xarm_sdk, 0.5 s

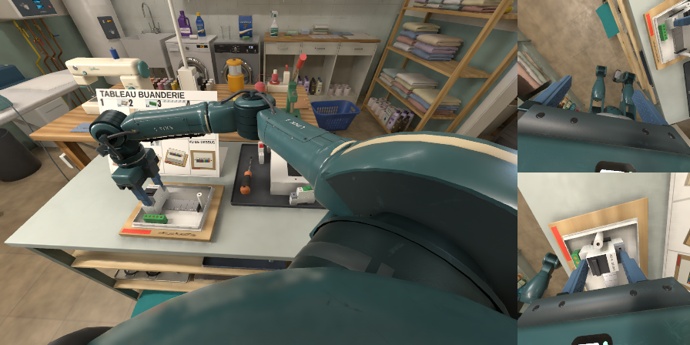R 544 -82 86, 0 0 -100, 66 -75 0, 58. L 341 161 326, 0 0 -100, 0 -100 0, 110. Base. Head -45 44. Camera 87 -58 497, 51 -51 -70, -71 -71 0
right.set_servo_cartesian([544.2, -81.7, 86.4, -179.9, -0.2, 41.0])
right.set_gripper_position(451)
left.set_servo_cartesian([341.4, 160.9, 326.3, 180.0, 0.0, 0.0])
left.set_gripper_position(850)
base.move(0.0, 0.0, 0.0)
head.move(-45.1, 44.3)

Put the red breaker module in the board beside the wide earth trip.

right.set_servo_cartesian([528.0, -99.9, 131.6, -179.8, -0.5, 41.2])
left.set_servo_cartesian([341.4, 160.8, 326.3, 180.0, 0.0, 0.0])
